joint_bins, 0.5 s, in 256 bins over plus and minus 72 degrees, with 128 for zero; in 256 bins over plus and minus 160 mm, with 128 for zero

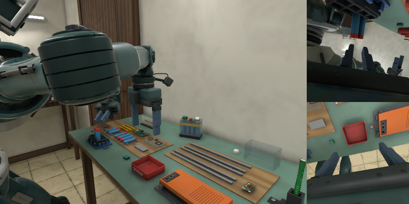R joints 114 79 -106 122 -82 94 -136, 357 -337 158, 0 0 -100, 0 -100 0, 99. L joints 75 28 -94 86 -30 77 -103, 340 -10 105, -72 -61 -34, 62 -78 9, 21. Torso joints 345. Base. Camera 47 -775 347, 61 77 -21, 78 -62 -3

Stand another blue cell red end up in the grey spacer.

128 128 128 128 128 128 128 229 141 118 123 126 105 128 128 48 128 128 128 128
